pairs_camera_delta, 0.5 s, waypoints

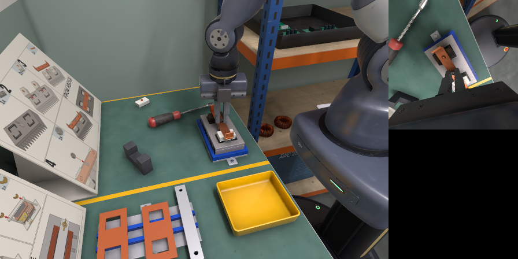R 73 -32 653, 4 77 63, 100 -4 -2, 9. Base. Camera 471, -3 -77 -64

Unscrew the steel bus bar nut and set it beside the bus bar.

position x=+0 y=-1 z=-1 rotation rx=-1.9 ry=-43.1 rz=-35.2 grip=-9 | base forward=+0 left=+0 turn_left=+0.0
